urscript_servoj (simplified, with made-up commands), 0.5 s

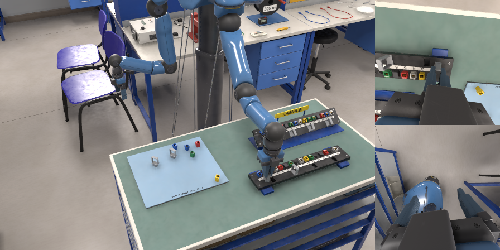R joints 44 -13 124 0 -111 -19, 271 -399 -7, 0 0 -100, -42 -91 0, 94. L joints 46 47 56 0 -103 4, 503 651 89, 0 0 -100, 76 -65 0, 11. Torso joints 697. Base. Camera 1506 953 1148, -64 -45 -62, -56 83 -3
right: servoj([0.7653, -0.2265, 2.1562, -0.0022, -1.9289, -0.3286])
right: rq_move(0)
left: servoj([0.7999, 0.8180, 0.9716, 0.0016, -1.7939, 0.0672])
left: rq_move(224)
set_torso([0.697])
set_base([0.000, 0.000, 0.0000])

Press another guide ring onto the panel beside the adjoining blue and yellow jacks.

left: servoj([0.8532, 0.8062, 0.9966, 0.0008, -1.7986, 0.1144])
left: rq_move(255)
set_base([0.000, 0.000, 0.0001])
